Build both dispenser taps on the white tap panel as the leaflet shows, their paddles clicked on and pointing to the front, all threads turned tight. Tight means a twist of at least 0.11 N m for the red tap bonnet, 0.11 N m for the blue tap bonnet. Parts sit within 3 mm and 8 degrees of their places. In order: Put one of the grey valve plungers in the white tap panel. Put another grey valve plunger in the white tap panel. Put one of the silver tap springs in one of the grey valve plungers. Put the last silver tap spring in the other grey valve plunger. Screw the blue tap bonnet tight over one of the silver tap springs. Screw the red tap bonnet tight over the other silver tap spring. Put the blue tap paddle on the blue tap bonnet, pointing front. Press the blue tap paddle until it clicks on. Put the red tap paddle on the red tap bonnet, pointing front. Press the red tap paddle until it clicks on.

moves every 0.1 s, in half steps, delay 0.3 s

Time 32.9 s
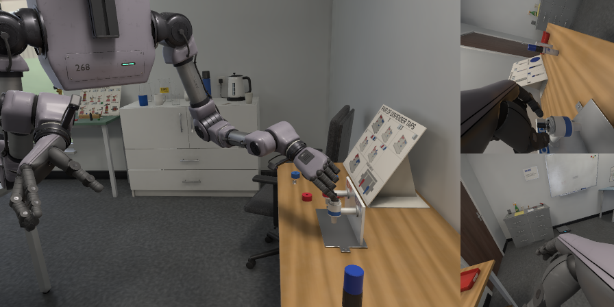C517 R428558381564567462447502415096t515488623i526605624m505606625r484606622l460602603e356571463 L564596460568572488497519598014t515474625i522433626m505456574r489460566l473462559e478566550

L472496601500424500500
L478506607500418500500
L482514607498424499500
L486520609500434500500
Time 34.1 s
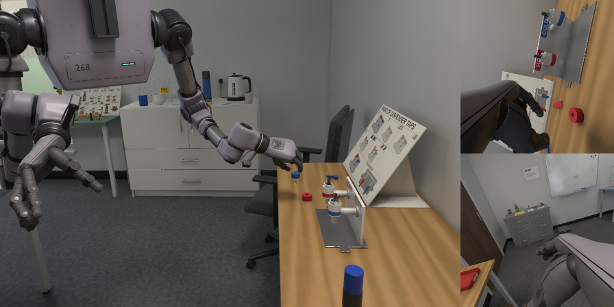C517 R428558381564567462447503415096t515488623i526605624m505606625r484606622l460602603e356571463 L549602527545574550415520548015t515475624i522433626m505456574r489460566l473462559e463554581

L513550567
L513538539
L508524518
hold
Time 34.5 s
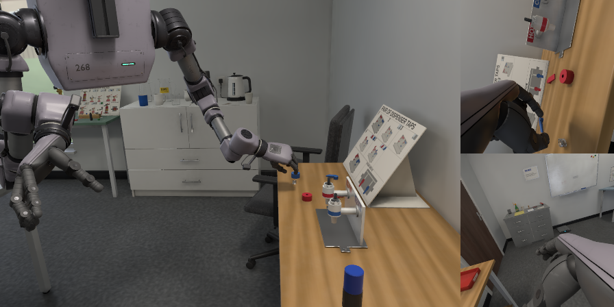C517 R428558381564567462447502415096t515488623i526605624m505606625r484606622l460602603e356571463 L550613549545574550414520547015t515475624i522433626m505456574r489460566l473462559e469540594

hold
hold
L504508505
L509516509
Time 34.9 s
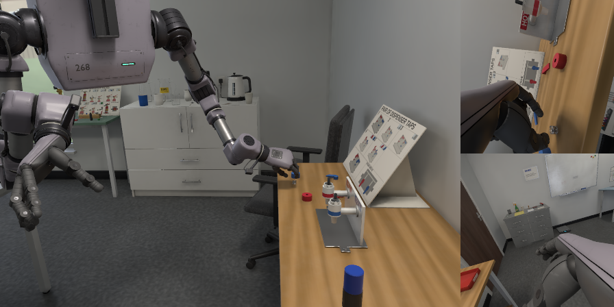C517 R428558381564567462447502415096t515488623i526605624m505606625r484606622l460602603e356571463 L552619554545574550414520547015t515475624i522433626m505456574r489460566l473462559e470540595

L512520511
L512522511499502502500
L510520510
L509516509t500499500i500502500
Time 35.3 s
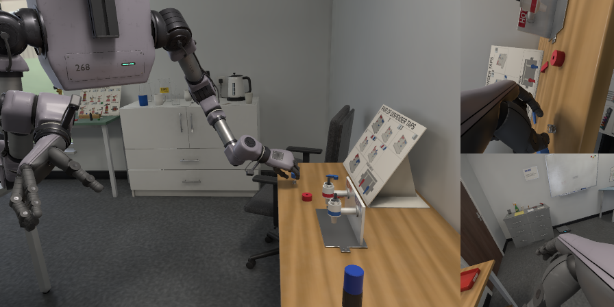C517 R428558381564567462447502415096t515488623i526605624m505606625r484606622l460602603e356571463 L554621556545574550414520547015t515475624i522433626m505456574r489460566l473462559e470541594

L506510506t500496500i500505500
L503506504
Lt500496500i500505500
Lt500497500i500505500
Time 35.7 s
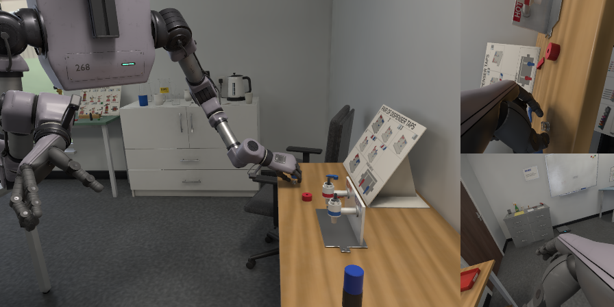C517 R428558381564567462447502415096t515488623i526605624m505606625r484606622l460602603e356571463 L556625558544575550414519548014t515474624i522433626m505456574r489460566l473462559e471542592

L502500501t500497500i500505500
Lt500497501i500506500
L500500500t500497501i500506500
Lt500501500i500503500
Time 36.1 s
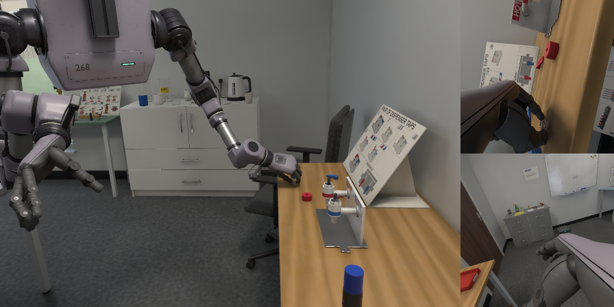C517 R428558381564567462447502415096t515488623i526605624m505606625r484606622l460602603e356571463 L556626558544575550414519548007t515470624i522440626m505456574r489460566l473462559e471542592

Lt501496498i500505498m500500499r500500499
Lt501495498m500500497r500500497l500500498
L500498500t501491498i500506498
L501484498m500500497r500500497l500500497
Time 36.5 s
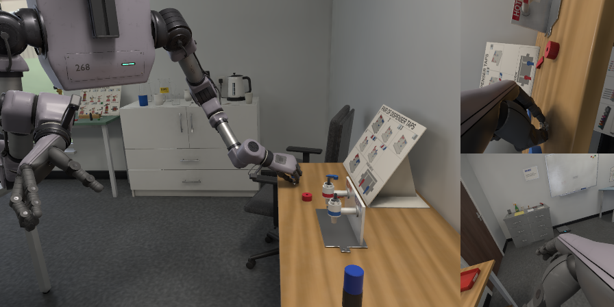C517 R428558381564567462447502415096t515488623i526605624m505606625r484606622l460602603e356571463 L556626558545575550414519548004t515469625i521443626m505456574r489460566l473462559e471542592

L502466492i500507498m500500497r500500497
L505444475m500500497l500500498
L510428453500502500500i499508497m500500497r500499498l500499498
L514426428501506498500
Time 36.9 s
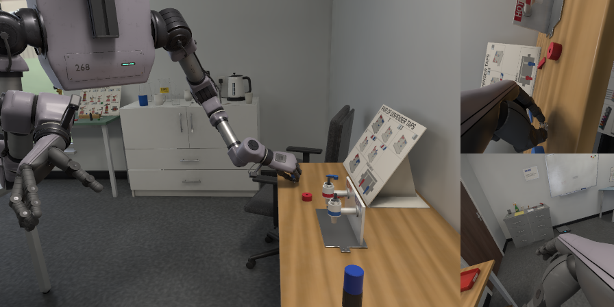C517 R428558381564567462447502415096t515488623i526605624m505606625r484606622l460602603e356571463 L556623558544575550414519548002t515467624i521443626m505456571r489460562l473462557e472541593

L518430409503508499500m500500498r500499499
L518440400502510501500
L520444397500512500500
L521446395499514497500
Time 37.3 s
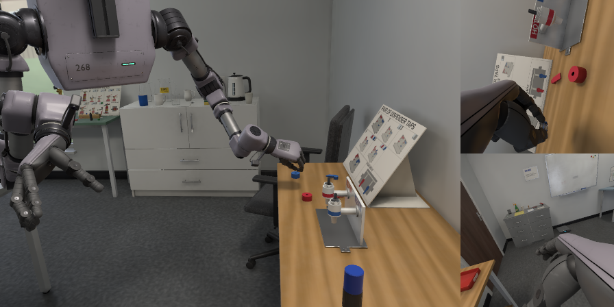C517 R429558381564567462447502415096t515488623i526605624m505606625r484606622l460602603e356571463 L559608546546574548416520550002t514467624i521444626m505456567r488459560l473461554e477536595

L520448397501514498500
L517450398500514500500
L519450394498514499500
L519458399500512500500
